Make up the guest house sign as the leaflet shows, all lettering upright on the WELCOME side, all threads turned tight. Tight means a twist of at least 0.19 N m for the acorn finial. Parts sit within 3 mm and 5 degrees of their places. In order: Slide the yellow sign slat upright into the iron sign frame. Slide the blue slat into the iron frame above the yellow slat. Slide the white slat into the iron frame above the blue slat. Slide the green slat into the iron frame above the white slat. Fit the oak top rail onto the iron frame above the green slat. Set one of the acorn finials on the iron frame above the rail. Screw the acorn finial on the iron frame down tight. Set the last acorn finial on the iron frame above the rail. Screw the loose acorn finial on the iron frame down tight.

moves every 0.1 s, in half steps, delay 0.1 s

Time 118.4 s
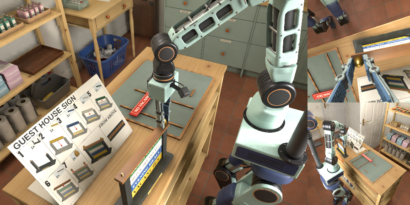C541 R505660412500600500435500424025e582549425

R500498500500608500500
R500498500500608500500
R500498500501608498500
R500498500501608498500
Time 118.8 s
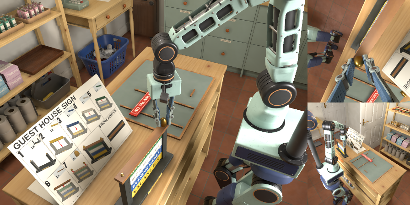C541 R505660412500600500400500495025e582549425

R500498500503608499500
R500498500502608501500
R500498500500606500500
R500498500500608500500
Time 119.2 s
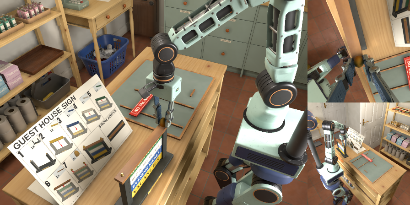C541 R505660412500600500427500569025e582549424

R500498500500594500500
R500498500500554500500
R500498500500518500500
hold
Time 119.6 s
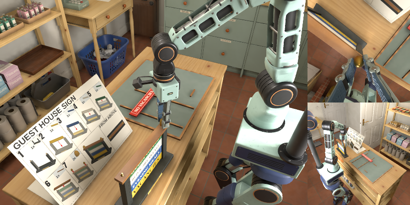C541 R505660412500600500464500593025e582549424

hold
R500498500500498500513
hold
hold
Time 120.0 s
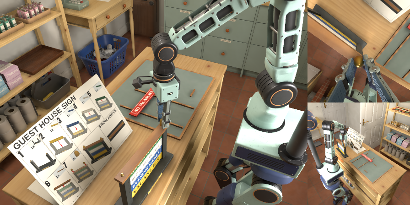C541 R505660412500600500463500593033e582549424

hold
R500502500500488500500
R500502500500448500500
R500502500500410500500
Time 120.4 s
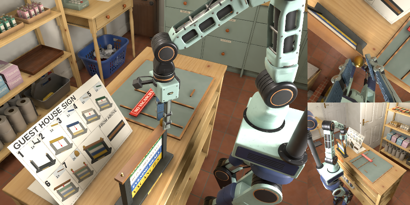C541 R505660412500600500449500586038e582549424

R500500500500394500500
R500500500500392500500
R500500500500390500500
R500500500500392500500
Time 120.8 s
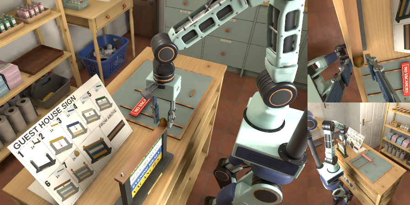C541 R505660412500600500403500522038e582549424

R500500500498392499500
R500500500498394499500
R500500500499394502500
R500500500499392502500
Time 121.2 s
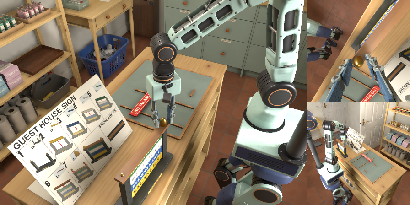C541 R505660412500600500416500446038e582549425

R502500501500392500500
R500500500500390500500
R500500500500392500500
R500500500500394500500
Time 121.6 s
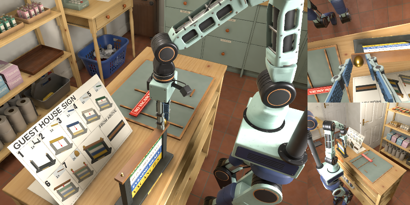C541 R505660412500600500482500402038e582549425

R500500500500392500500
R500500500500392500500
R500500500500392500500
R500500500500394500500
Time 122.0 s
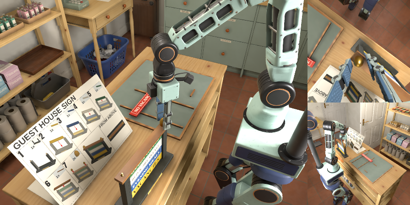C541 R505660412500600500558500419038e582549426

R500500500500392500500
R500500500500392500500
R500500500498392499500
R499500502498392499500
